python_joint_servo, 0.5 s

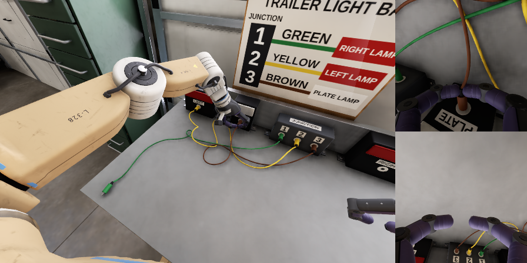R joints 131 37 -86 143 -83 31 109, 282 -222 181, 17 0 -99, 0 100 0, 20, tips 0 -18 130, 0 18 130. L joints 95 -4 -117 30 -43 38 48, 594 36 36, 18 -50 -85, 16 87 -47, 1, tips 0 10 130, 0 -8 130. Torso joints 407. Base. Head 21 45. Camera 105 28 479, 66 25 -71, 36 -93 0
right.servo_j([2.293, 0.641, -1.494, 2.501, -1.457, 0.535, 1.906])
right.gripper.move(0.020)
right.move_thumb(0.000, -0.018, 0.130)
right.move_index(0.000, 0.018, 0.130)
left.servo_j([1.656, -0.070, -2.041, 0.518, -0.759, 0.665, 0.833])
left.gripper.move(0.001)
left.move_thumb(0.000, 0.010, 0.130)
left.move_index(0.000, -0.008, 0.130)
torso.move(0.407)
base.move(0.000, 0.000, 0.000)
head.move(0.363, 0.788)

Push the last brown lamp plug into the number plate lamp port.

right.servo_j([2.287, 0.641, -1.500, 2.491, -1.460, 0.529, 1.893])
left.servo_j([1.635, -0.147, -2.189, 0.361, -0.663, 0.811, 0.910])
left.gripper.move(0.000)
left.move_thumb(0.000, -0.006, 0.118)
left.move_index(0.000, 0.017, 0.111)
